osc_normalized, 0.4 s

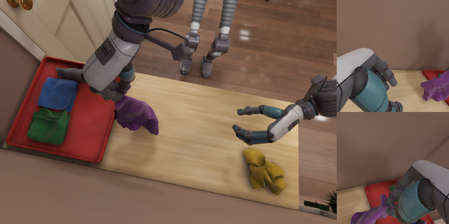R 813 -313 331, -1 -1 -100, 62 -79 0, 0, tips 20 49 153, 30 64 154, 4 57 153. L 792 59 173, -18 -81 -56, -98 20 1, 38, tips 22 -29 154, 30 -87 155, 5 -88 155. Base. Camera 980 -177 765, -29 -1 -96, -14 99 3

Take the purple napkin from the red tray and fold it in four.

[-0.073, 0.275, 0.070, 0.004, 0.008, 0.253, 1.00, 0.000, 0.000, 0.000, 0.000, 0.000, 0.000, 0.000, 0.000, 0.000, -0.044, -0.193, -0.016, -0.198, 0.049, -0.011, 0.36, 0.000, 0.000, 0.000, 0.000, 0.000, 0.000, 0.000, 0.000, 0.000, 0.000, 0.000, 0.000]
